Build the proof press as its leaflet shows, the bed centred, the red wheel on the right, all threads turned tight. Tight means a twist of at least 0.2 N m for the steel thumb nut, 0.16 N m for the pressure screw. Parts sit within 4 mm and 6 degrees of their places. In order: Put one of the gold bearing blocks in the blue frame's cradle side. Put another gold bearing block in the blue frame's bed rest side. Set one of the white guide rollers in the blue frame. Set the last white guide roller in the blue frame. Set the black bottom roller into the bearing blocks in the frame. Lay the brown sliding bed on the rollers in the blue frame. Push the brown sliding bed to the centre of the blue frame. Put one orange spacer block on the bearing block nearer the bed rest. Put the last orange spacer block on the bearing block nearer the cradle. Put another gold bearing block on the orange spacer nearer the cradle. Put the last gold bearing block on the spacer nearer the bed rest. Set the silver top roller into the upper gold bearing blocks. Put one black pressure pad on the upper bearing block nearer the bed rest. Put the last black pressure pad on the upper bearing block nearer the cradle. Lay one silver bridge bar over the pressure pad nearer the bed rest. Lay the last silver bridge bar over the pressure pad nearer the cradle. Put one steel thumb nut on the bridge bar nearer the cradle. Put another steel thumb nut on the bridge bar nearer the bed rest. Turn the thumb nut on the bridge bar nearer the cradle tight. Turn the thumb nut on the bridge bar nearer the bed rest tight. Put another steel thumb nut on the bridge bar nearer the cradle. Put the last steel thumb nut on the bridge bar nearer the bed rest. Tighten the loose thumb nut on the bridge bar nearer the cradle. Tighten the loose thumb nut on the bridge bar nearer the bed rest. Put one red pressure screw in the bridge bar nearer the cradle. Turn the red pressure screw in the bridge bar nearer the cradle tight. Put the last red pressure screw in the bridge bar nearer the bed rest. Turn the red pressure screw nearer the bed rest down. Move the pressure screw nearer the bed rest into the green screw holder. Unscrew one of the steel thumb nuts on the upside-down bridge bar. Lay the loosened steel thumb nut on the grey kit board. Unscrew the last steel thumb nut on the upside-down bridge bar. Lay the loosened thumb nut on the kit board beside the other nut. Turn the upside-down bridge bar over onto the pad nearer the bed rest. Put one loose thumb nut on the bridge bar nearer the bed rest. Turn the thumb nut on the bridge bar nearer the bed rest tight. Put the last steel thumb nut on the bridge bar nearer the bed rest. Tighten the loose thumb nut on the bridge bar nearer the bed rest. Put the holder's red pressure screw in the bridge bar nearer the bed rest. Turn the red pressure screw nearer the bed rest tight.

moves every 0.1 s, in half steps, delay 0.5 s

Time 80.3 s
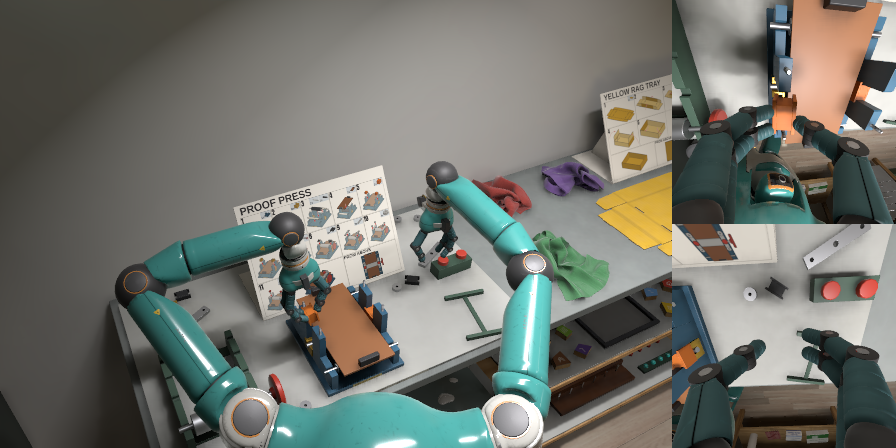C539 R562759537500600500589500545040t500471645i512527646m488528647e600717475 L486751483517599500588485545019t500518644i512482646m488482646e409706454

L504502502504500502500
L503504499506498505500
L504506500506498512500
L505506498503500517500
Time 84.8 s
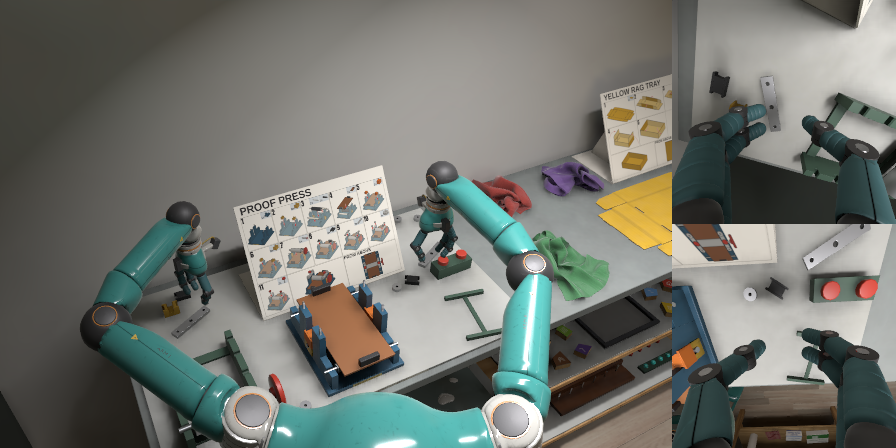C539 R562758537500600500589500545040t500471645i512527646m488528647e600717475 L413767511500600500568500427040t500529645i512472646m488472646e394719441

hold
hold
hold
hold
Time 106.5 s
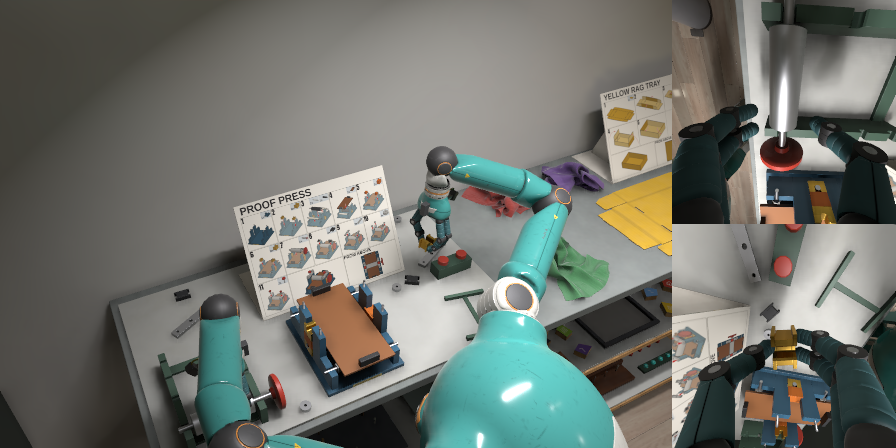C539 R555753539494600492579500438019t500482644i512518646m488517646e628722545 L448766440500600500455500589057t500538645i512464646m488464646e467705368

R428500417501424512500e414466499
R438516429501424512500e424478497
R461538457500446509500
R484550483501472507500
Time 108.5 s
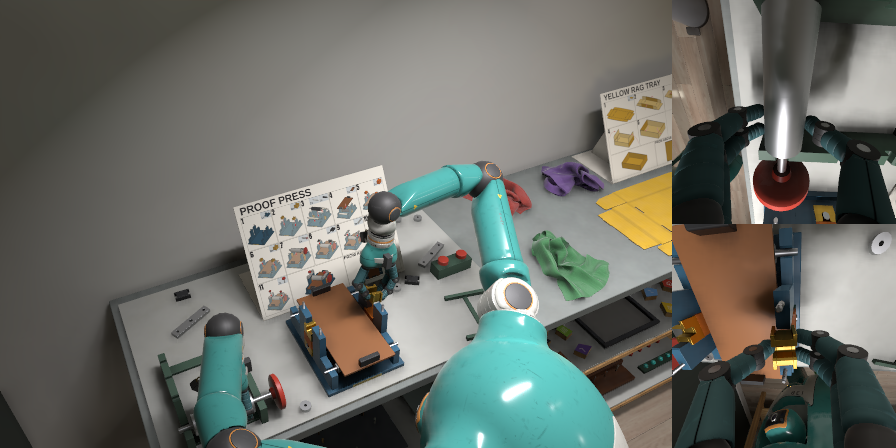C539 R523759503494599487589512545019t500482644i512518646m488517646e590711550 L448779440500600500455500589041t500530646i512472646m488472646e464710368

Lt500471489i500524493m500524493
Rt500525488i500479491m500477489
R500504500501500498500 L498498499
R498524499504502491500 L498492499
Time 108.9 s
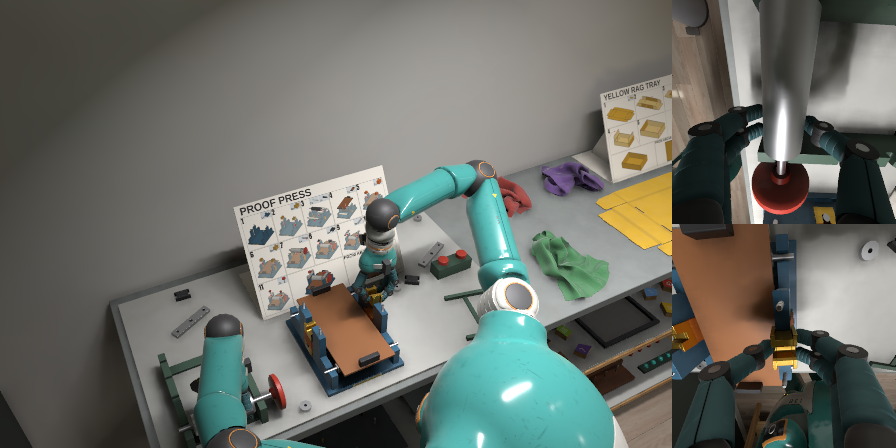C539 R523761503497600497589505545019t500482644i512518646m488517646e585709549 L448780440500600500455500589039t500528645i512472646m488472646e464710368

R496546498507502486500t500520492i500484494m500483493 L500486500
R498544499505500489500t500507497i500495498m500494498e475502497 L500486500
R502530501t500499500i500501500m500501500
R502514501t500498500i500502500m500502500
Rt500497500i500503500m500503500
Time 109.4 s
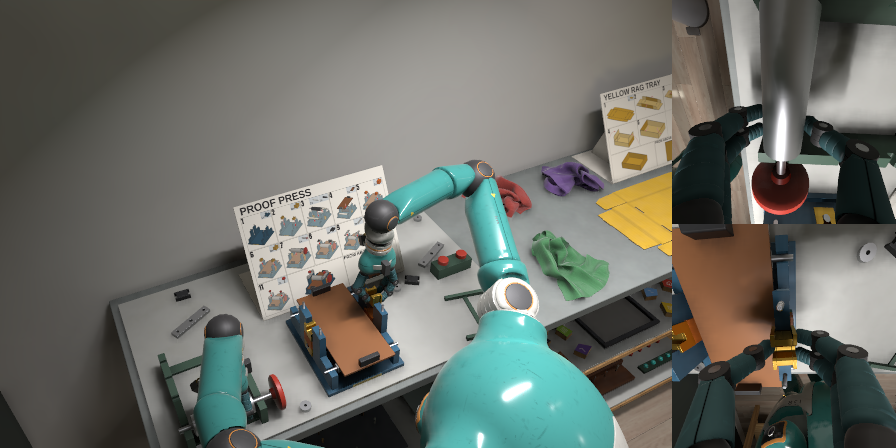C539 R523762503498600498589503545019t500482644i512517646m488517646e582709549 L448780439500600499455501589038t500528645i512472646m488472646e464710368

Rt500496500i500504500m500504500
Rt500494500i500505500m500506500
Rt500496500
R503494499 L502488501
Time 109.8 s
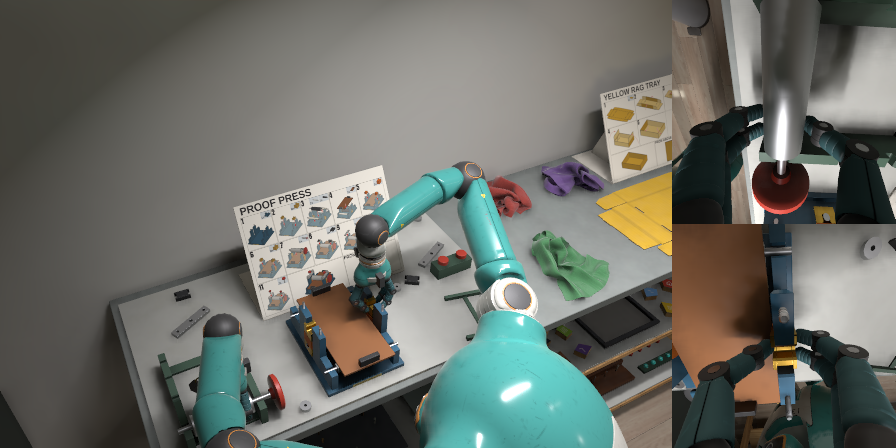C539 R523769502504600501589496545021t500480645i512519646m488519646e579710549 L448779439500600499455501589038t500528645i512473647m488473647e464710368

R501462498t500499500i500502500 L500472500500498500500
R497428501500506500500t500497501i500503501m500502500 L500456500500492500500
R479420503501528503500m500502500 L503444495500472500500
R455432505501552503500i500502500 L503432488500448500500
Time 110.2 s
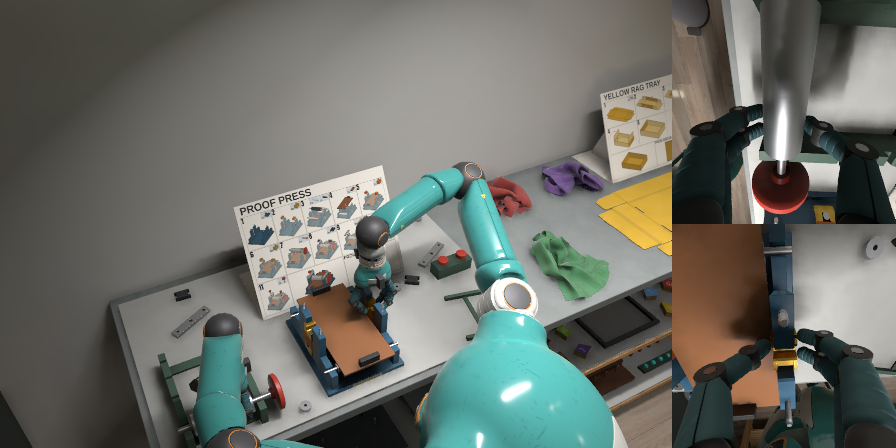C539 R523770503504600501589496545032t500475645i512524646m488524646e579710549 L448779439500600499455501589038t500528645i512473647m488473647e464710368

R426456507501570503500e452472475 L501430485500432500500e519464487
R404476510501582503500 L501436485500422500500e519464487
R395486512502584505500 L501440483500418500500e519466487
R397490513502580505500 L503438484499418502500e519468487
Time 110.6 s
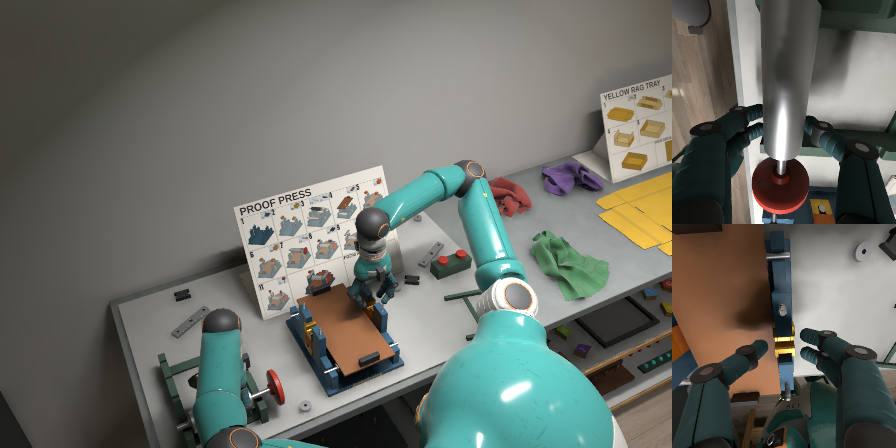C539 R522762503504600501590496543036t500473645i512526646m488526647e579708548 L448775439500600499453501588038t500528645i512472647m488473647e465709368

R417494512500564504500 L503444484499424502500e518472491
R444498507500544504500 L502452487500436500500e517476492
R474500503501522503500 L502470492500462500500e510486498
R493498501 L503484499e504494500
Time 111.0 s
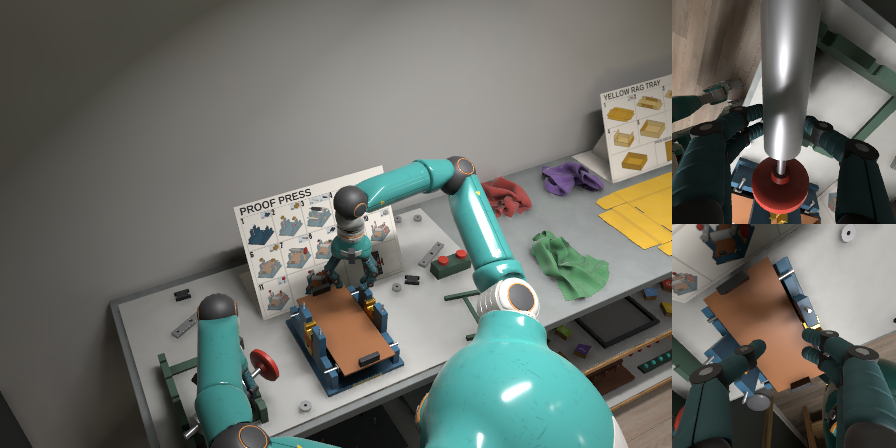C539 R507751505503600500600497494039t500471646i512528646m488528647e569702542 L448762436501600500417501556038t500528645i512472647m488472647e468702365

Le501498503
R502500501499500502500
hold
hold
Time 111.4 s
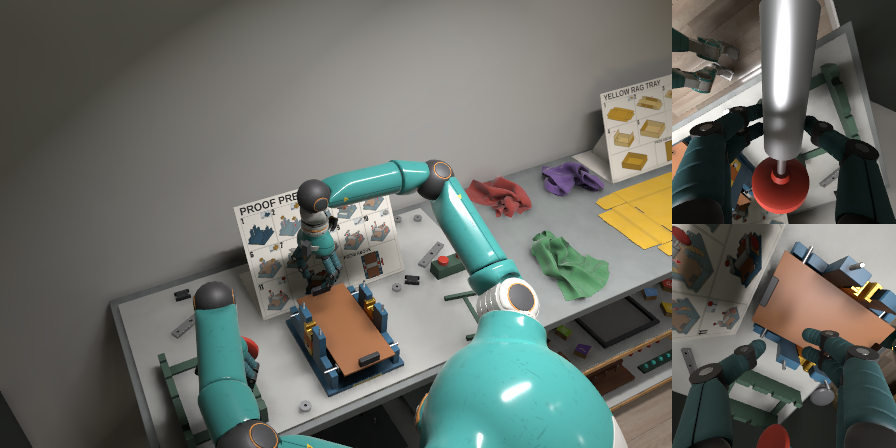C539 R488750507501600500585499448040t500471646i512528646m488528647e557700536 L448751433500600500400500502038t500528645i512472647m488472647e472696363

B500502495
B500504487
B501507478
B501510470
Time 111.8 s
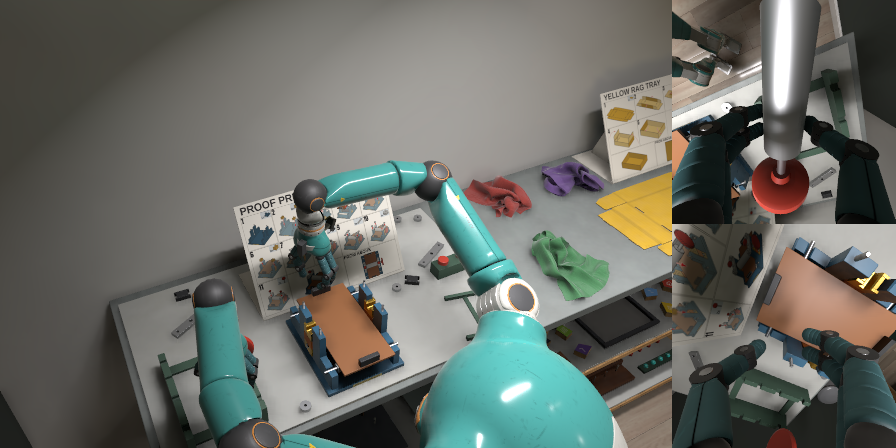C539 R487750507500600500584500445040t500471646i512528646m488528647e556701535 L449750433500600500400500497038t500528645i512472647m488472647e473695363

B501513462
B502516454
B502518447
B502520440
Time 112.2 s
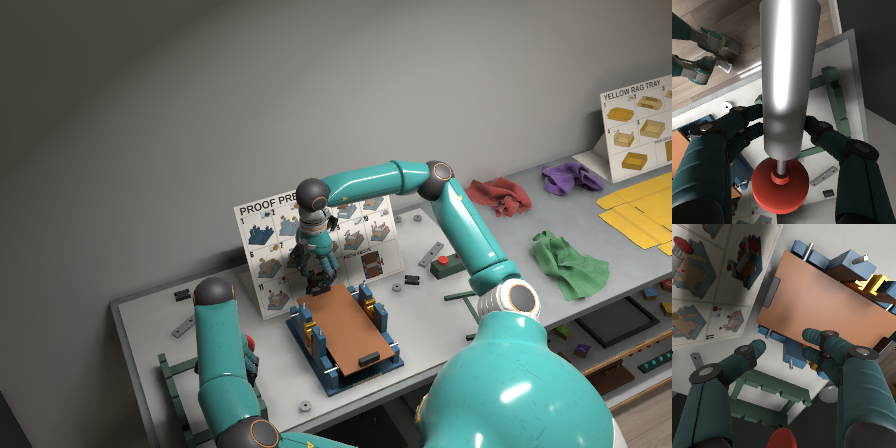C539 R489750508500600500583500444040t500471646i512528646m488528647e558701535 L449750435500600500400500499038t500528645i512472647m488472647e471695364

B503521435
B503523430
B503524426
B504525423
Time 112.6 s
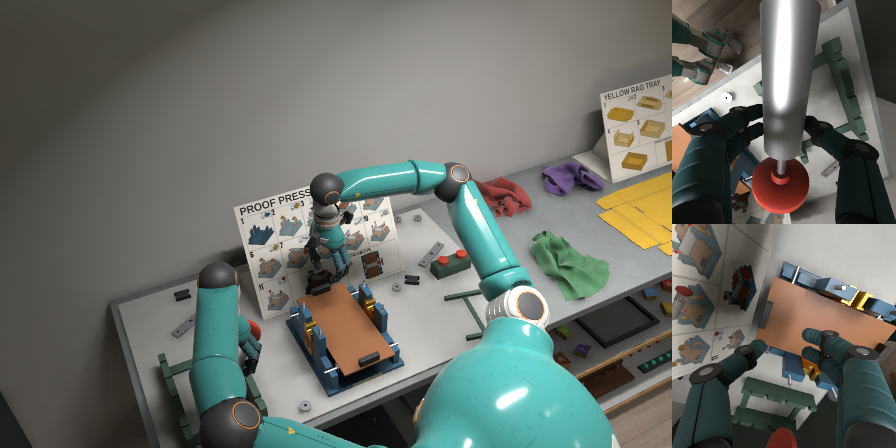C539 R497750514500600500576500435040t500471646i512528646m488528647e569701533 L449750446500600500401500510038t500528645i512472647m488473647e463695373

B504526421
B504527420
B504526420
B504526421
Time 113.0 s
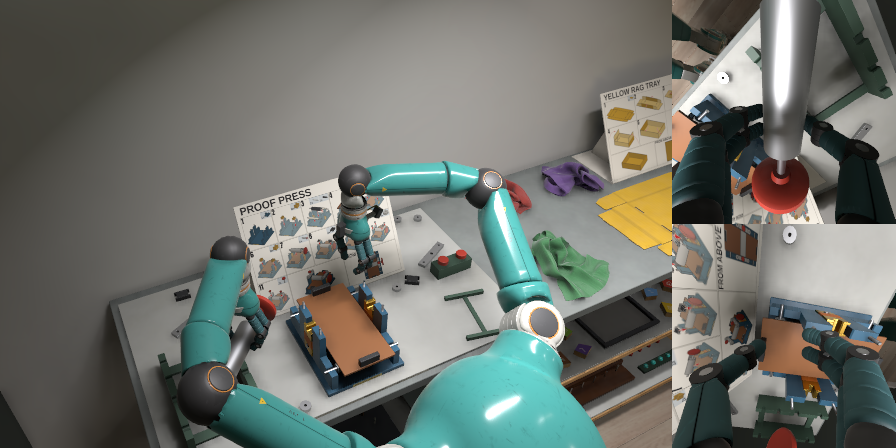C539 R513750522499600500561500421040t500471646i512528646m488528647e588701526 L452750464500600500405500530038t500528645i512472647m488473647e452695390

B503525423
B503524426
B503523430
B503522435
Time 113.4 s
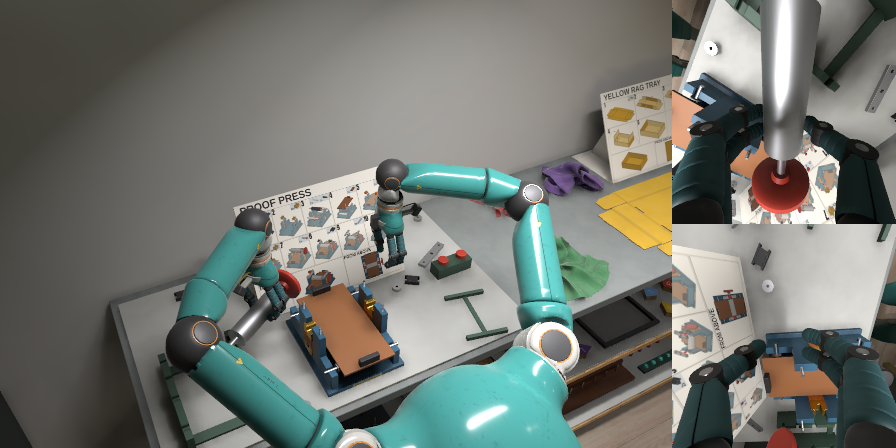C539 R534750527499600500540500408040t500471646i512528646m488528647e608701513 L461750486500600500415500552038t500528645i512472647m488473647e443695414

B503520440
B502518446
B501515454
B501512462
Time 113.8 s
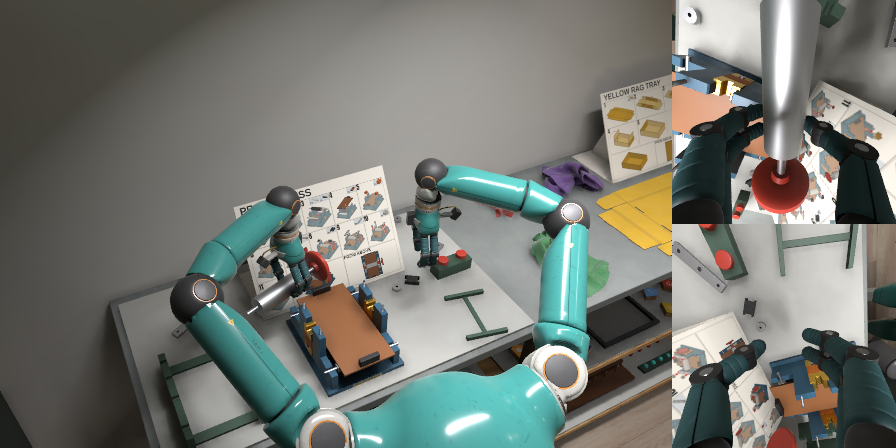C539 R556750527499600500517500402040t500471646i512528646m488528647e624701496 L475750505500600500429500571038t500528645i512472647m488473647e441695439

B501510470
B501507478
B501504487
B500502495
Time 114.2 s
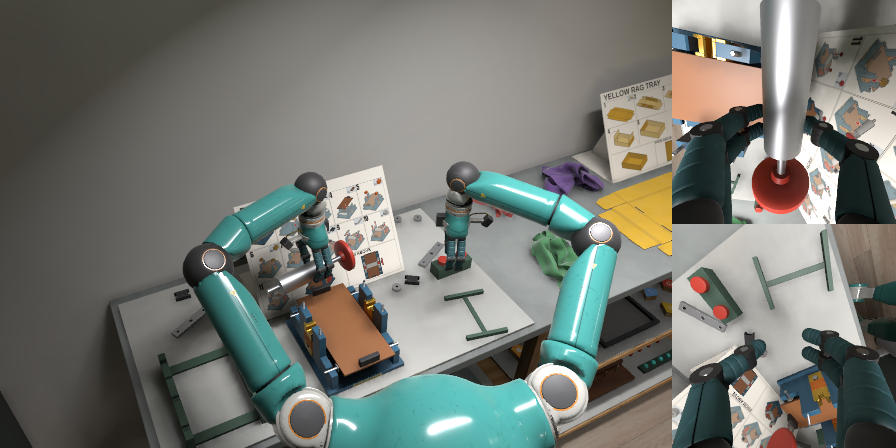C539 R572750524500600500499500400040t500471646i512528646m488528647e633701480 L489750517500600500444500583038t500528645i512472647m488473647e442695459

hold
hold
hold
hold
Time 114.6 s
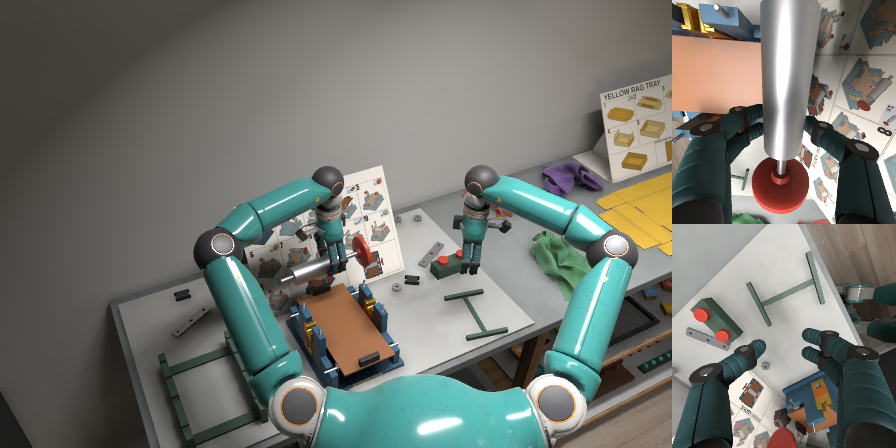C539 R581750521500600500489500401040t500471646i512528646m488528647e637701472 L497750522500600500452500588038t500528645i512472647m488473647e445695468

R483518518 L515488472
R461538537 L532482442
R447552552 L543478419500502500500e491492487
R438558561 L547484409e489504495
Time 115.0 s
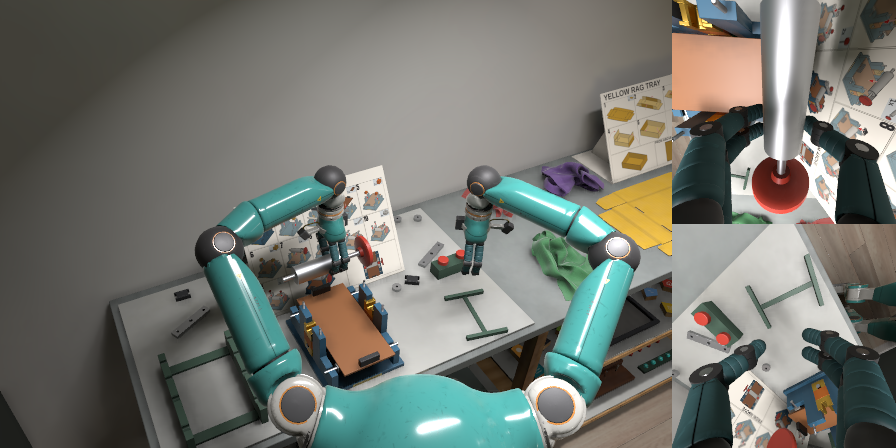C539 R581750520500600500488500401040t500471646i512528646m488528647e637701471 L497750522500600500453500588038t500528645i512472647m488473647e445695469

R433564566500502500500 L544506417e492510503
R433566568 L537528431e498506504
R433564568 L521540459e500506504
R438564561 L507542486e498512508
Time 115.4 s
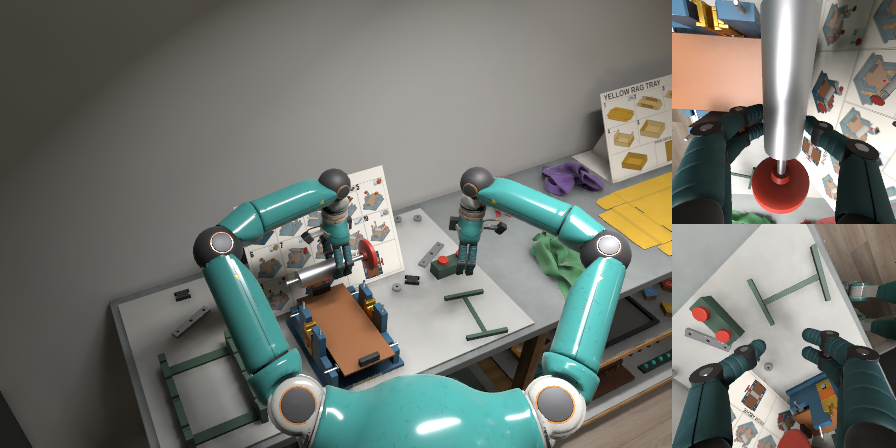C539 R577754524500600500488500401040t500471646i512528646m488528647e633702474 L501749516500600500453500588038t500528645i512473647m488473647e444694468

R457556544 L500524500t500472489i500524491m500524491e497508505
R477548525 Le499502502
R491526509
hold
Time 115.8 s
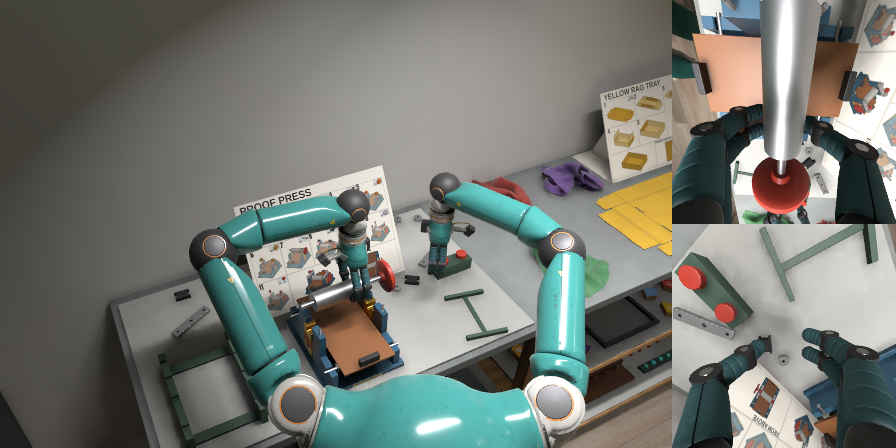C539 R561770541500600499487499401040t500471646i512528646m488528647e609713487 L511753497500600500454500589038t500528645i512472647m488472647e443696468

hold
hold
L502504501500502500500
L504514502500504500500
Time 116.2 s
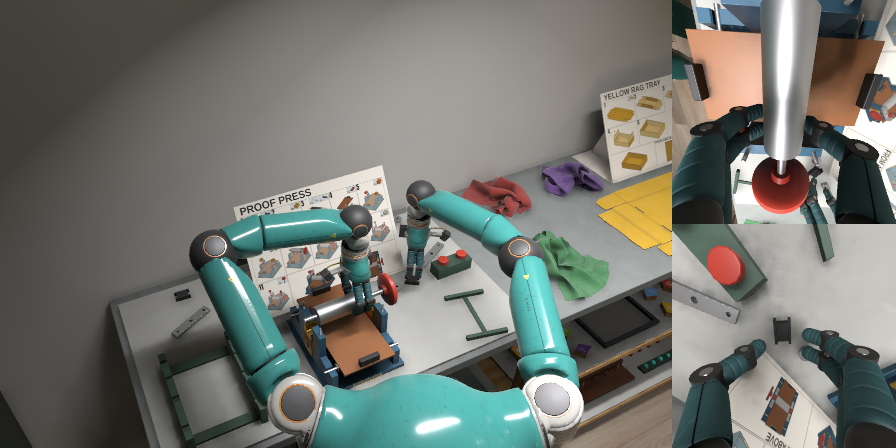C539 R553781549500600500487500401040t500471646i512528646m488528647e599720490 L511758497500600500454500589038t500528645i512473647m488473647e442697469

L504524500
L503532499t500478493i500518494m500518494
L500530500t500492498i500506498m500506498
L498520499t500501500i500499500m500499500
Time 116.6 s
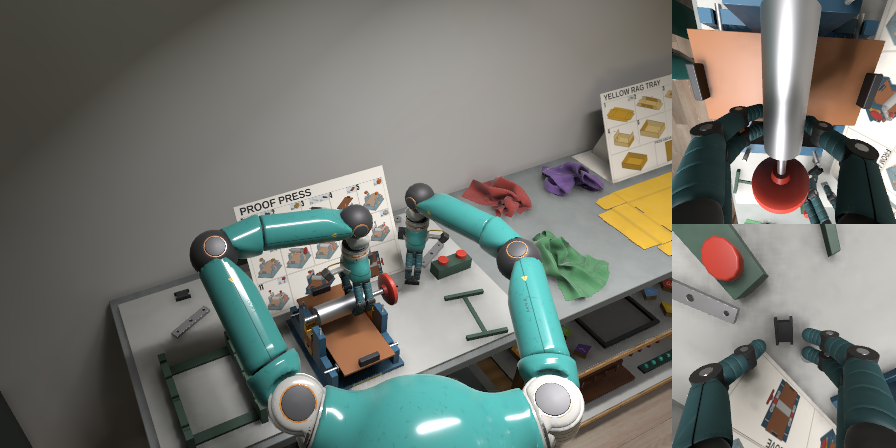C539 R553782549500600500487500401040t500471646i512528646m488528647e599721490 L511758497500600500454500589038t500528645i512473647m488473647e442697469

L501506498t500502500i500498500m500498500
Lt500503500i500497500m500497500
Lt500503500i500496500m500496500
Lt500506500i500494500m500494500
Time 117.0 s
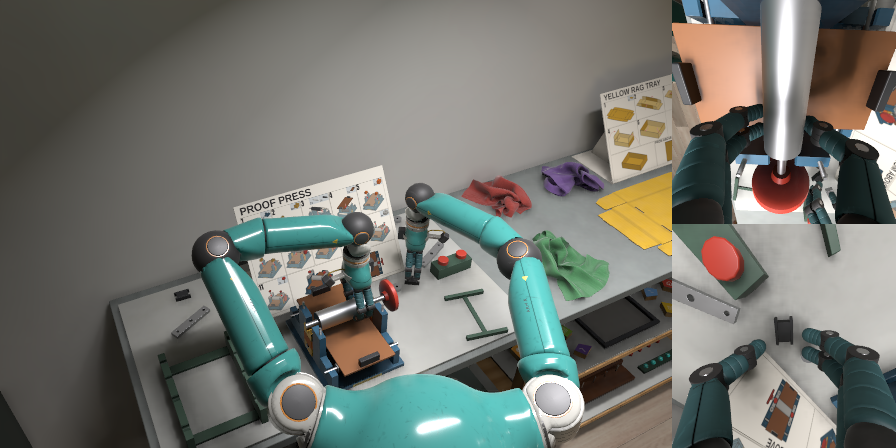C539 R553782549500600500487500401040t500471646i512528646m488528647e599721490 L512764497500600500455500589039t500528645i512473647m488473647e443700471

Lm500495500
hold
R500502500 L498496499t500501500
R503520499 L499466502e502482487
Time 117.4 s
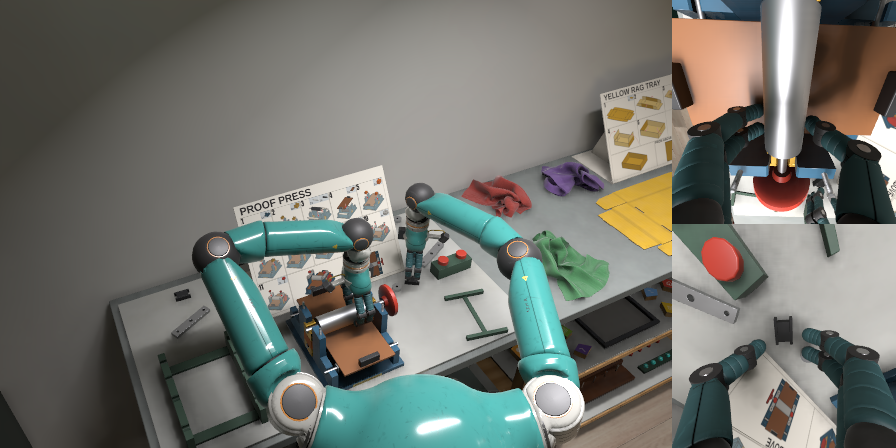C539 R553782549500600500487500401040t500471646i512528646m488528647e599721490 L512767497500600500455500589044t500532646i512470647m488470647e443701471

R505538498499502502500t500505500i500496500m500496500 L494434504t500496500i500504500m500504500
R504540500t500512500i500488500m500488500 L464432512t500495500i500505500m500505500
R502532501500500500500t500512500m500488500 L426446525t500495500i500505500m500505500
R498520499t500505500i500492500m500492500 L401468533500502500500t500495500i500505500m500505500
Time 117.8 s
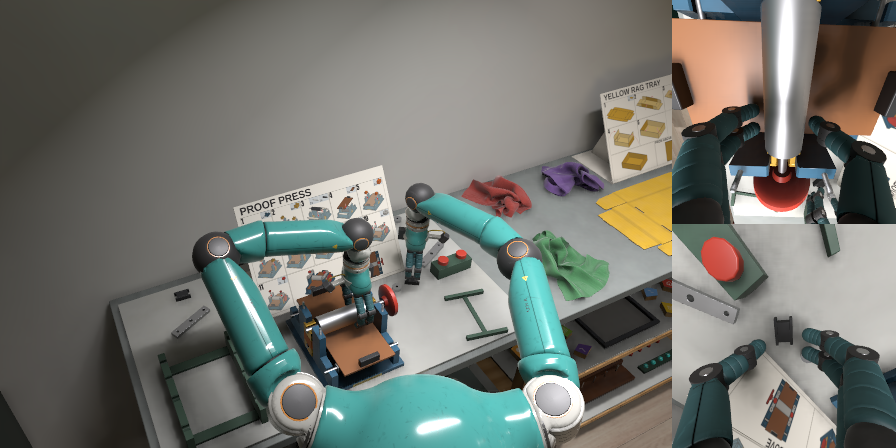C539 R553782549500600500487500401040t500471646i512528646m488528647e599721490 L512767497500600500455500589055t500537646i512465647m488465647e443701471

Rt500507497i500496498m500496498 L391482535t500493498i500506499m500506499
Rt500518492i500489495m500488495 L390490536t500497500i500502500m500502500e447522462
Rt500528486i500481492m500481492 L390492536499502502500t500493499i500506499m500506499e455518463
Rt500528485i500480491m500480491 L390492536t500501500i500499500m500499500e463520467
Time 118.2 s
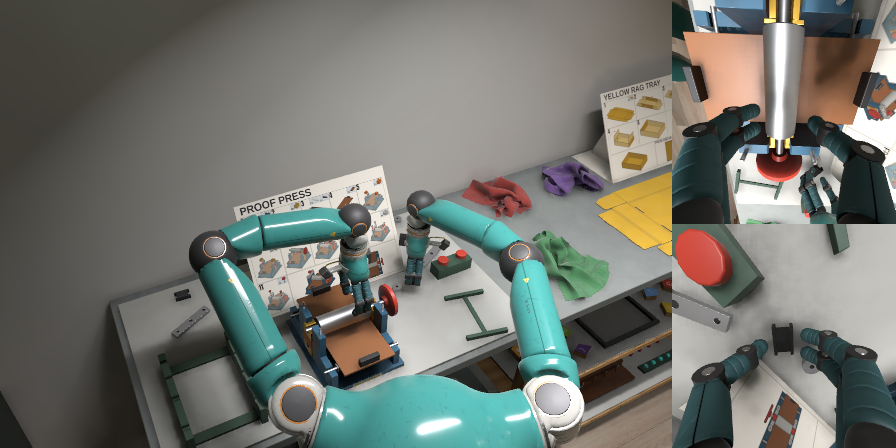C539 R554788549499600500486500401031t500476646i512524646m488524647e601724491 L509756498500600500455500590050t500534646i512467647m488467647e441697467

Ri500479492m500478491 L390494536t500502500i500499500m500499500e469520472
Rt500527486i500478491 L390492536502502501500
L390492536
L390494536501502503500
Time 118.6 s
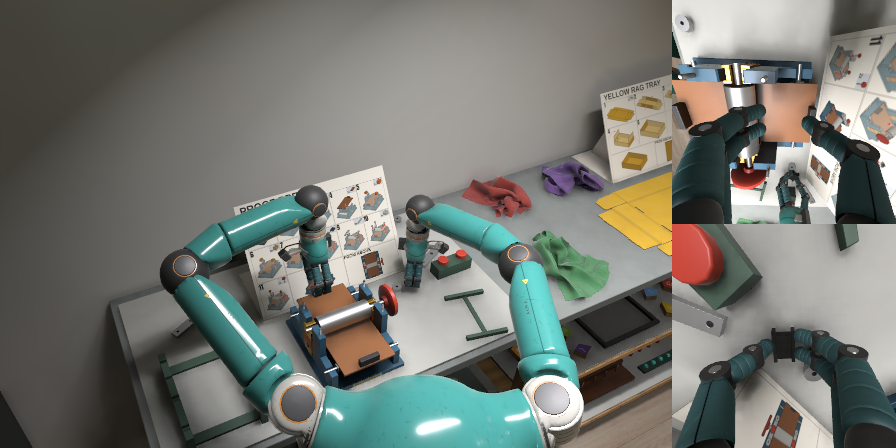C539 R553791548500600500487500401020t500481645i512518646m488518646e601725491 L485751506501600500456501590038t500528645i512473646m488473646e428702459

L390494536
L390492536
L390492536502502501500e506500512
L392492537e513496519
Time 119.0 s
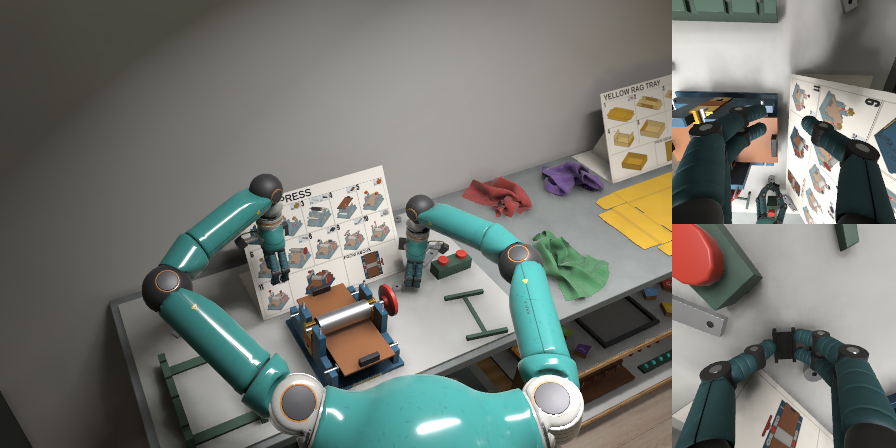C539 R553790549500600500487500401019t500483644i512518646m488518646e601725491 L461749514501600500458501591039t500529645i512473646m488473646e421706453

L393496535501502503500
L395510535
L401528535501504503500
L419558530
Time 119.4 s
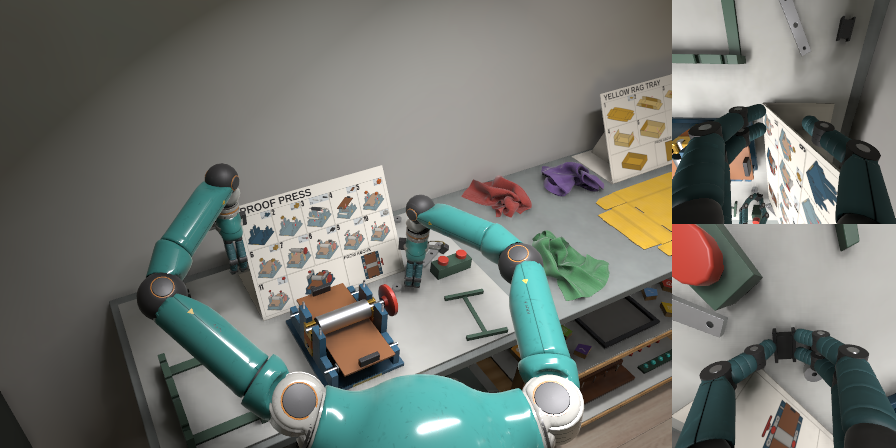C539 R553791549500600500487500401019t500483644i512518646m488518646e601725491 L436748521501600500458501591040t500529645i512472646m488472646e419710452

L441586523
L465604514501502503500
L486608507
L497592501500502500500
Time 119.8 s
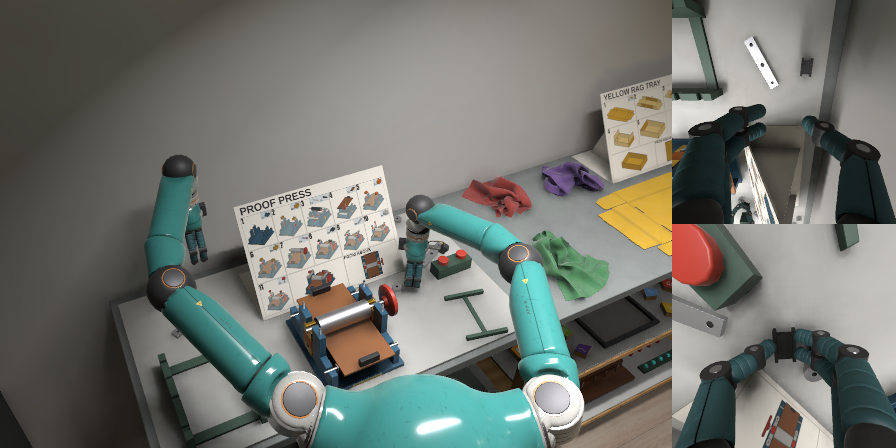C539 R553791549500600500487500401019t500483644i512518646m488518646e601725491 L409749529501600500460501591040t500529645i512472646m488472646e425711462

R500500500 L500568500
L502536501
hold
L500500500
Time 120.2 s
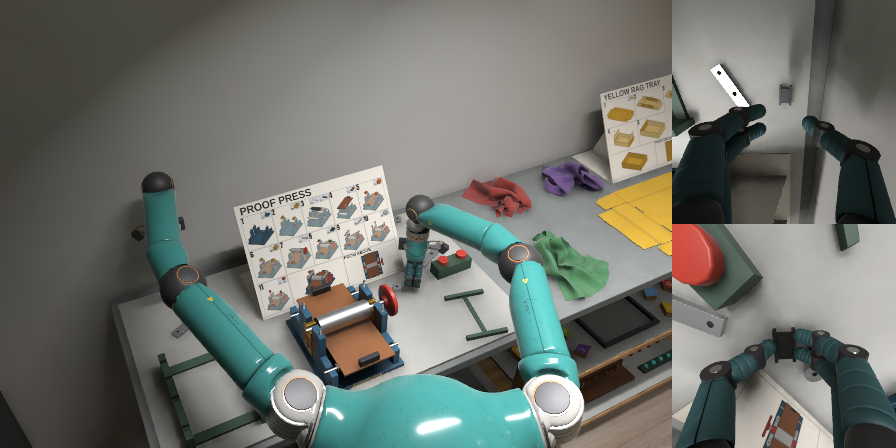C539 R553791549500600500487500401019t500483644i512518646m488518646e601725491 L398765533500600499461501592040t500529645i512472646m488472646e424718465

hold
L500502500
R500494500 L504518500502496501500
R500486500 L506536501503492499500t500498500i500503500m500503500
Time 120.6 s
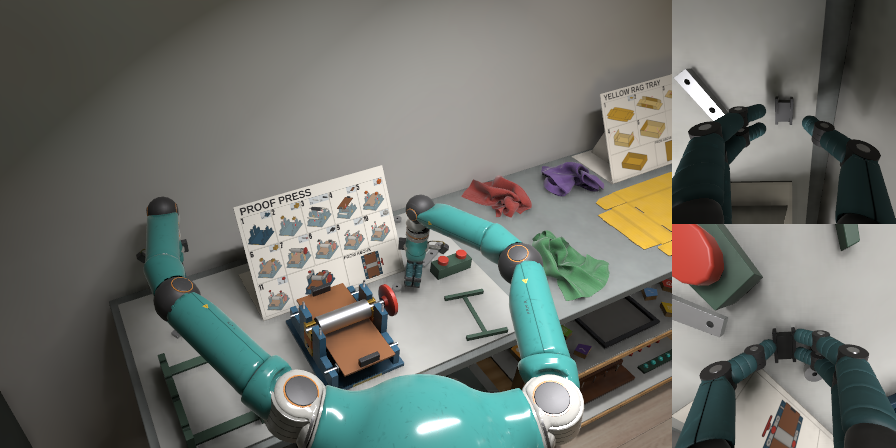C539 R553791549500600500487500401019t500483644i512518646m488518646e601725491 L397780534500600499462501593040t500529645i512472646m488472646e421724463

R500486500 L504540500501492498500t500489500i500511500m500511500
L502536501i500511500m500511500e500506500
L502522501t500489500i500511500m500511500
R500500500 Lt500496499i500503499m500503499
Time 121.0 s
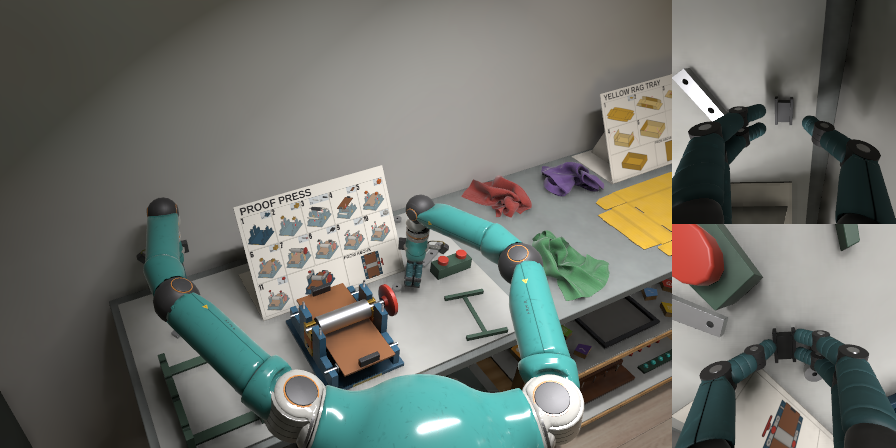C539 R553790549500600500487500401019t500483644i512518646m488518646e601725491 L398781534500600500462500592040t500529645i512472646m488472646e421724463

Rt500526487m500477490 Lt500487494i500510496m500510496
Lt500476488i500518492m500518492
Lt500474486i500520491m500520491
Lt500474487i500522491m500522491
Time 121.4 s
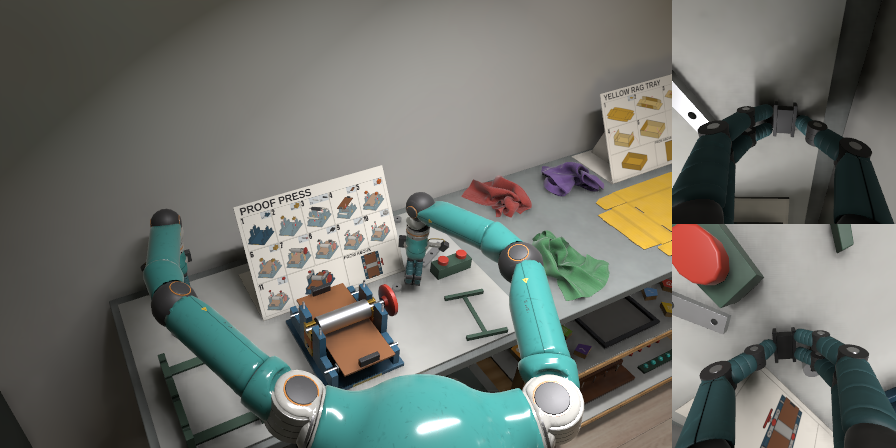C539 R553788549500600500487500401019t500483644i512518646m488518646e601724491 L398789534500600500458500591022t500520645i512481647m488481647e420726462

hold
hold
hold
L500502500
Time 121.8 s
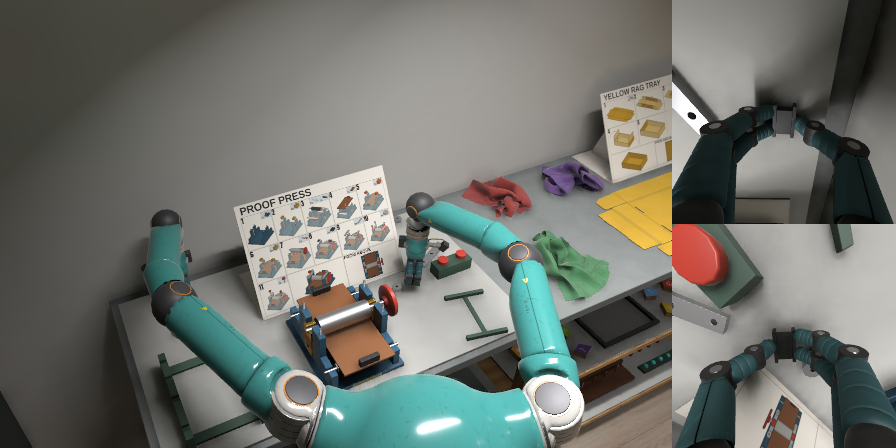C539 R553789549500600500487500401019t500483644i512518646m488518646e601724491 L398789534500600500458500591019t500518644i512482646m488482646e420726463

hold
hold
hold
hold
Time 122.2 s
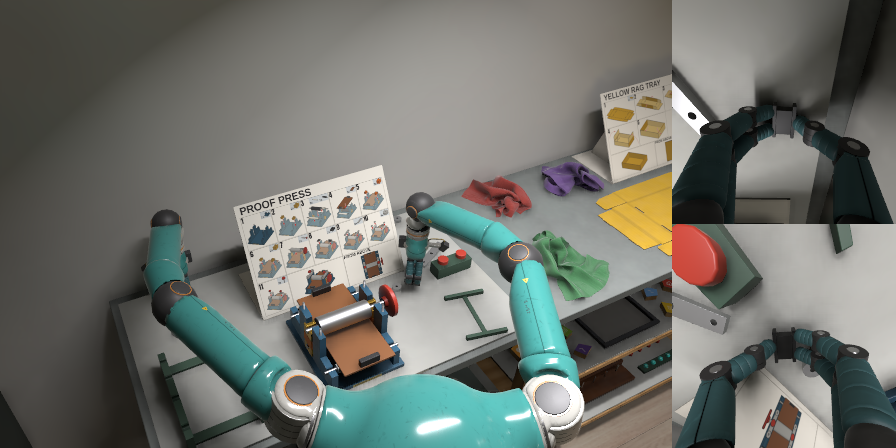C539 R553789549500600500487500401019t500483644i512518646m488518646e601724491 L398789534500600500458500591019t500518644i512482646m488482646e420726463

hold
R503480493500482500500 L503474499500518500500
R509460485500460500500 L506446496500538500500
R514456476500444500500 L518438486500556500500
R515466472500432500500 L530446479500570500500
